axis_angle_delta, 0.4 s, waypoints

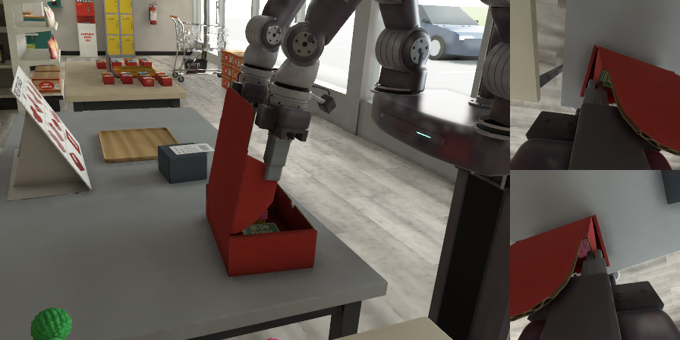R 481 -104 195, 18 0 -98, -12 -99 -2, 3. L 482 117 194, 18 0 -98, 12 -99 2, 2. Base. Camera 716 832 472, -26 -90 -34, -96 26 4

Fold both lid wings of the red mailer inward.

right position: 0.1 0.0 0.0; rotation: -0.50 0.05 0.86 0.4; gripper: 5.6
left position: 0.0 0.1 0.0; rotation: 0.04 -0.26 -0.96 0.1; gripper: 6.0
base: 0.0 0.1 0.0
